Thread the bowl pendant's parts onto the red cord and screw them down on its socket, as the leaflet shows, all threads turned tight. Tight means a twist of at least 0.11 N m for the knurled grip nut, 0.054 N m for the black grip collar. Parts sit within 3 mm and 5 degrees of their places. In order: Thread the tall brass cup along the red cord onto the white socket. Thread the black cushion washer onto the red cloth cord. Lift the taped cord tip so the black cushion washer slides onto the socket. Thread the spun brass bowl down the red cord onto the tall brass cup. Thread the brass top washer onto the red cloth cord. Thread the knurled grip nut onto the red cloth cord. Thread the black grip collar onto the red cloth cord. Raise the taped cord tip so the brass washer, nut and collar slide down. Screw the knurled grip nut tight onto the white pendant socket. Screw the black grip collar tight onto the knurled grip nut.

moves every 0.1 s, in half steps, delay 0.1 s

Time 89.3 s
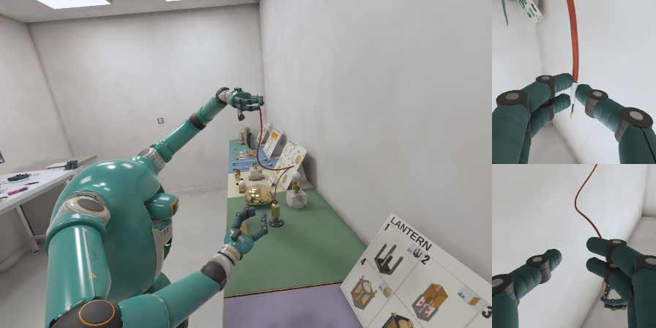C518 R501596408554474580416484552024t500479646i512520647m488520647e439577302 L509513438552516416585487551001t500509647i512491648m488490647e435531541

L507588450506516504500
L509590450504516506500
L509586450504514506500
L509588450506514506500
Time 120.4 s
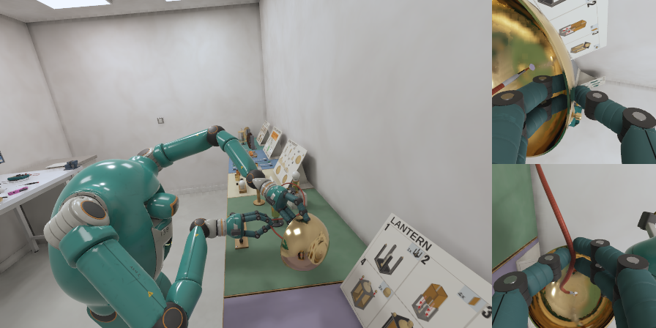C518 R510612419599509515508400505001t500489647i512507648m488507648e446619337 L535595393558531424519405475000t500507643i512490646m488489646e463543491

L487502509
L487502509
L487502509
L487504509
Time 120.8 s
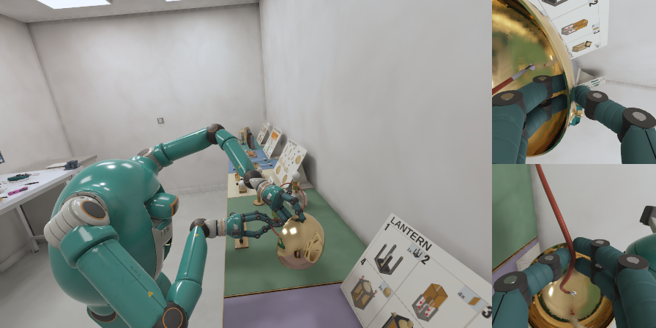C518 R510612419599509515508400505001t500489647i512507648m488507648e446620337 L533596395558531424519405475000t500507643i512490646m488489646e463541493

L487502509
L488502507
L488502507
L487502509
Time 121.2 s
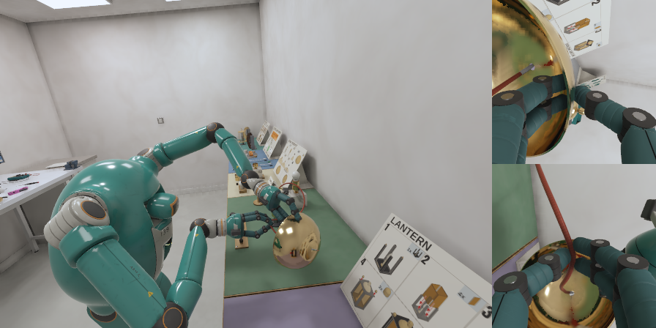C518 R510612419599509515508400505001t500489647i512507648m488507648e446619337 L530597396558531424519405475000t500507643i512490646m488489646e462540495

L489500509
L492500506
hold
hold
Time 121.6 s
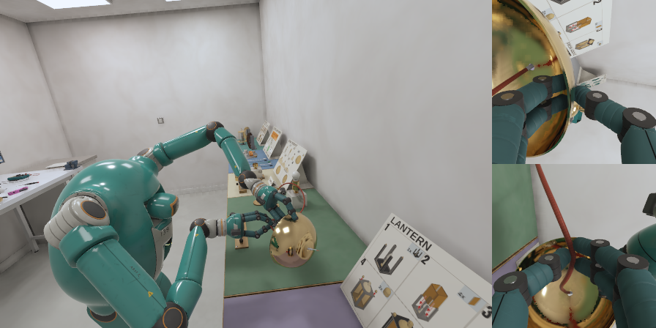C518 R510612419599509515508400505001t500489647i512507648m488507648e446620337 L528597398558531424519405475000t500507643i512490646m488489646e461539496

hold
hold
L500500500
hold
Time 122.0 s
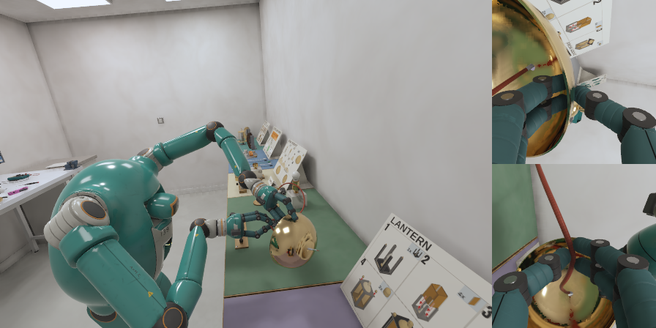C518 R510612419599509515508400505001t500489647i512507648m488507648e446620337 L528597398558531424519405475000t500507643i512490646m488489646e461539496

L500500500
hold
hold
hold
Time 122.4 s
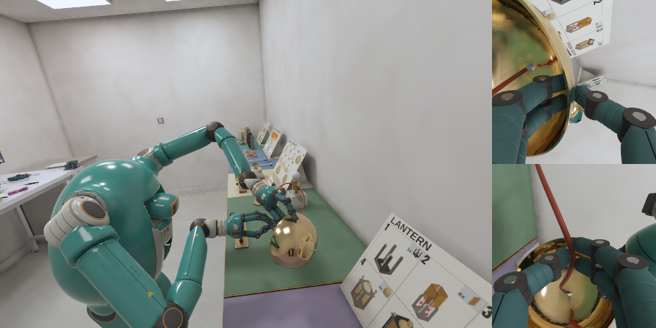C518 R510612419599509515508400505001t500489647i512507648m488507648e446620337 L528597398558531424519405475000t500507643i512490646m488489646e461539496

hold
hold
hold
R504506498496500498500 L492496506500498500500
